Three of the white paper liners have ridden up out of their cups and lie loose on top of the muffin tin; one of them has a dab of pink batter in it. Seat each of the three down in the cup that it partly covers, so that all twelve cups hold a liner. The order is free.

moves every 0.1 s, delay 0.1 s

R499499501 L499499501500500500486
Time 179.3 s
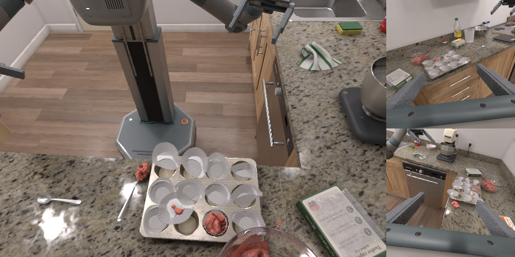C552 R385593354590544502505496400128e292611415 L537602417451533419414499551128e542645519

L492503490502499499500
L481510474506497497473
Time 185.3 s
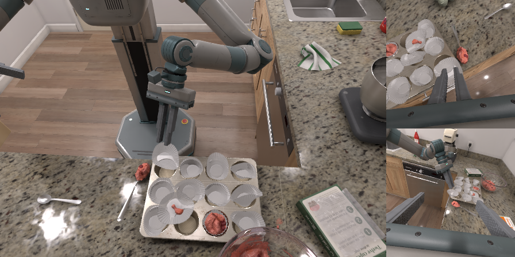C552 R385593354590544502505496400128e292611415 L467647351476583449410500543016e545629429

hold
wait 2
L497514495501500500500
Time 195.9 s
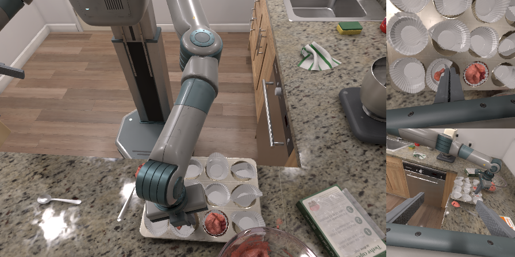C552 R385593354590544502505496400128e292611415 L487665298515599503598485515002e498588380

hold
L500499503
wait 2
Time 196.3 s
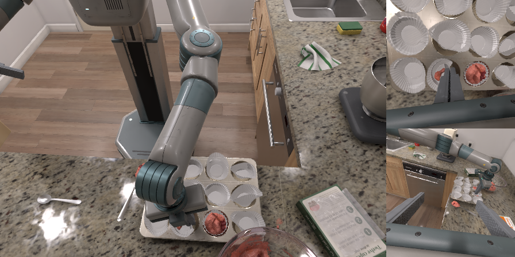C552 R385593354590544502505496400128e292611415 L487665298515599503598485515002e498589380

L500499503
hold
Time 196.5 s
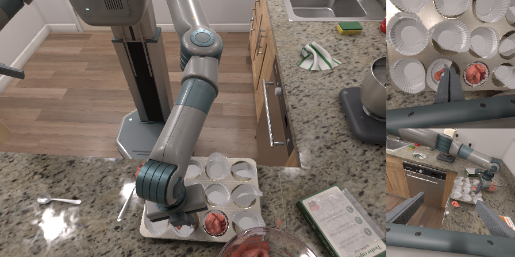C552 R385593354590544502505496400128e292611415 L487665298515599503598485515002e498589380

hold
L502501502501500493500
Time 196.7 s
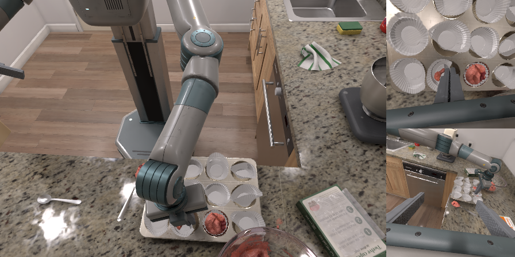C552 R385593354590544502505496400128e292611415 L487665299515599503598485515002e498589380

L505502502502500487500
L503502502502500488500
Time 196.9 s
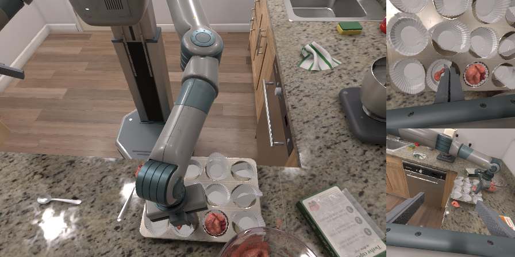C552 R385593354590544502505496400128e292611415 L488665299517599503597483515002e497589379

hold
L501498503500500498500
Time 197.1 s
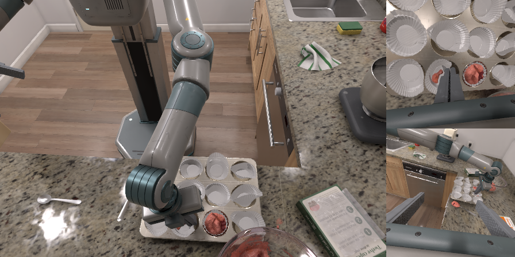C552 R385593354590544502505496400128e292611415 L488666298525597505596474515002e491589378

L502498503
hold
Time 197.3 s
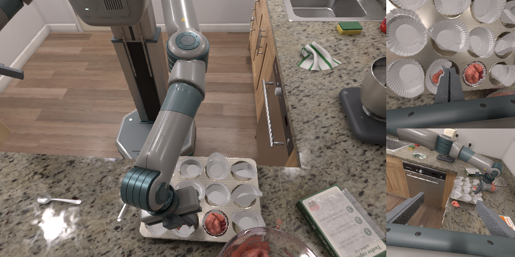C552 R385593354590544503505496400128e292611415 L488666298527596505595473515002e490589378

hold
hold
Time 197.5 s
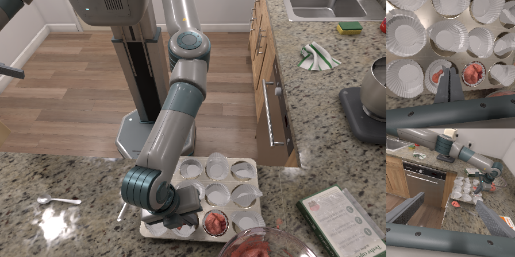C552 R385593354590544502505496400128e292611415 L489666299527596505595473515002e491589378

L502494503
L506489503500500499500
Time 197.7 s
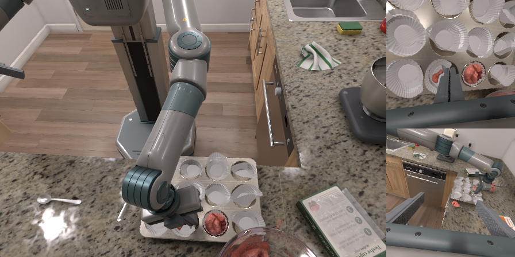C552 R385593354590544502505496400128e292611415 L489666298527596505595473515002e491589378

L510485504500500497500
L511485504500500496500
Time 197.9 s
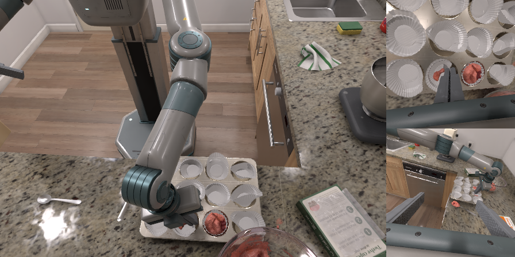C552 R385593354590544502505496400128e292611415 L489665299527596505595472515002e492588378

L508489504
hold
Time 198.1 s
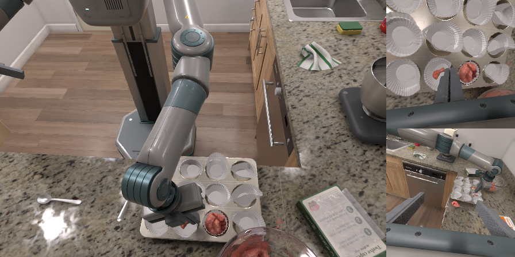C552 R385593354590544502505496400128e292611415 L491662299529595505594470514002e493587378

L501498503
hold
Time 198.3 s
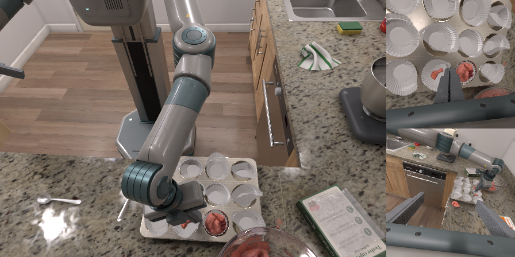C552 R385593354590544502505496400128e292611415 L492661299531595505594469515002e494586378

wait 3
L501499502
hold
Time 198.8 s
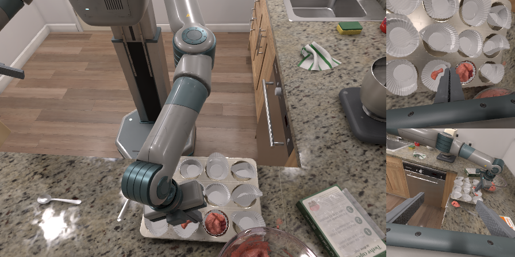C552 R385593354590544503505496400128e292611415 L492661299531595505594469515002e494586378

L501499503
hold
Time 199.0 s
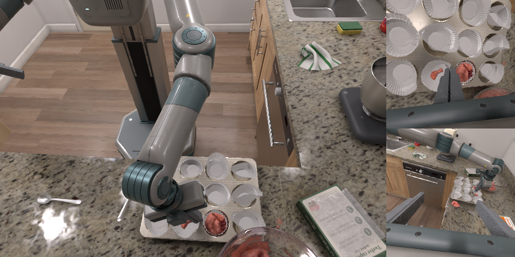C552 R385593354590544502505496400128e292611415 L492661299531595505594469515002e494586378

hold
hold
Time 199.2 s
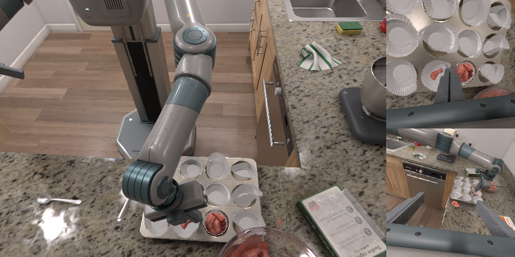C552 R385593354590544502505496400128e292611415 L492661299531595505594469515002e494586378

L497502501500502498500
L495504500501504495500
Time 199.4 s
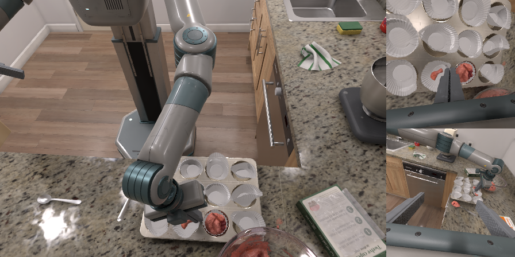C552 R385593354590544502505496400128e292611415 L492661299531595505594469514002e494586378

L493507500501505492500
L493507501501505491500
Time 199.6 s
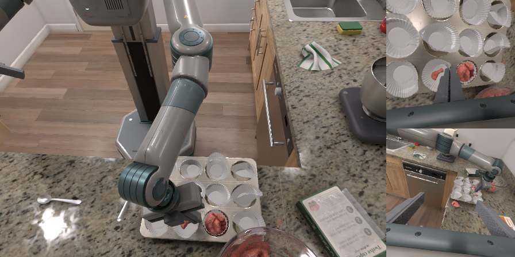C552 R385593354590544502505496400128e292611415 L492662299534594505593466512002e492587378

L494507501501505492500
L495506501500504493500
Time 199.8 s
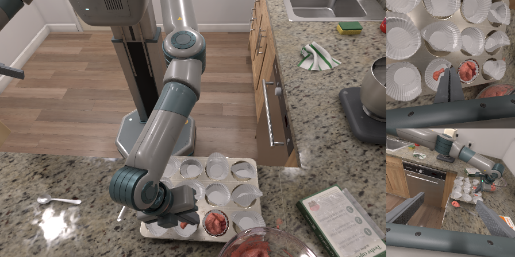C552 R385593354590544502505496400128e292611415 L490664298539592504592461509002e488588378

hold
L499501502
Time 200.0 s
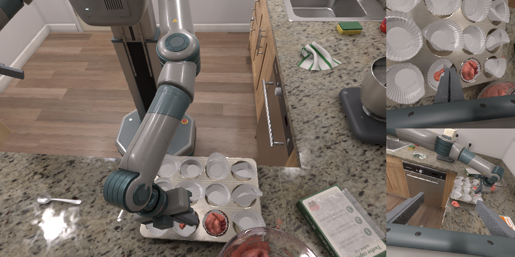C552 R385593354590544503505496400128e292611415 L489665298543590503590457507002e485589377

hold
hold
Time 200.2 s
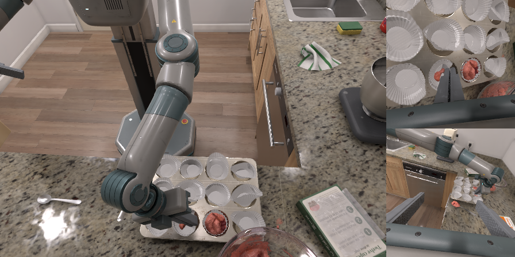C552 R385593354590544503505496400128e292611415 L489665298544590503590456506002e484589377

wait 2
L499498503500500500511
L499497503
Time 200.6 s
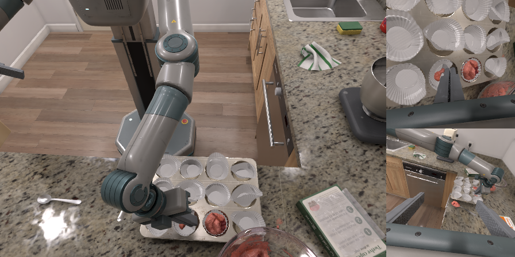C552 R385593354590544502505496400128e292611415 L489665298544590503590456506002e484589377

L499493503500500501500
L500482505500499506500
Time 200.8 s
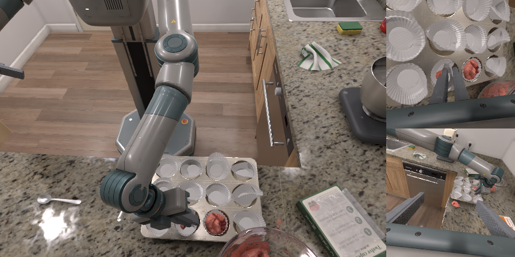C552 R385593354590544502505496400128e292611415 L489665298543590503590456506013e484589377

L500471507499499511500
L498470512496499511500
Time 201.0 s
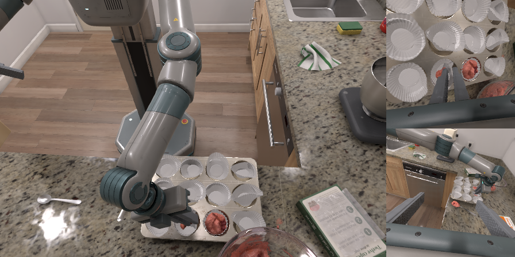C552 R385593354590544503505496400128e292611415 L488662298540591503591460507013e486588377

L495477517493501509500
L492483521491501506503
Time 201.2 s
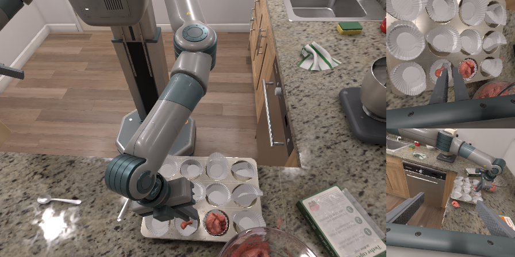C552 R385593354590544503505496400128e292611415 L488657300534594501594466508013e495584378

L490484522490502505500
L486485527489502506500
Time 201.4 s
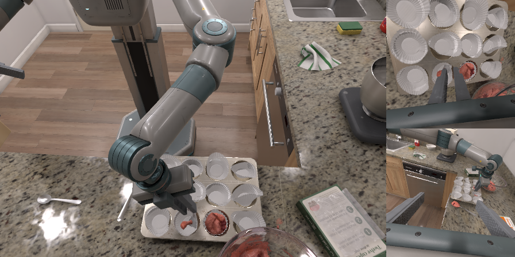C552 R385593354590544502505496400128e292611415 L486653305530595493595470509016e510583383

L483486533488502507500
L481489541485502508500
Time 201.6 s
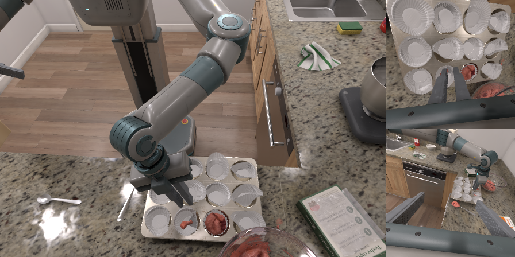C552 R385593354590544503505496400128e292611415 L484651308528595487596473510016e515583384

L478492548483503509500e549512530
L475495553481503510500
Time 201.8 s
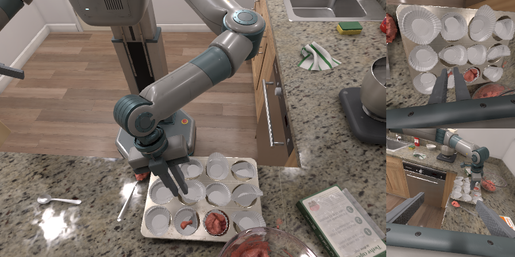C552 R385593354590544503505496400128e292611415 L480649317522594475597480511016e529584392

L473496556481504511500
L472496557481504511500
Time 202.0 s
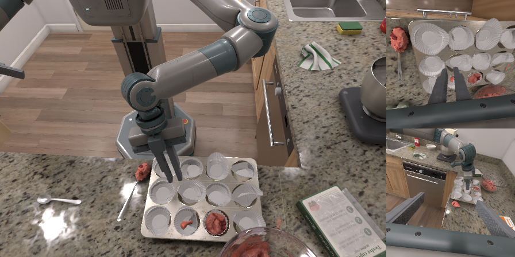C552 R385593354590544503505496400128e292611415 L475648327515592463599488510016e537587398

L472496557481504510500
L477496546485503508500
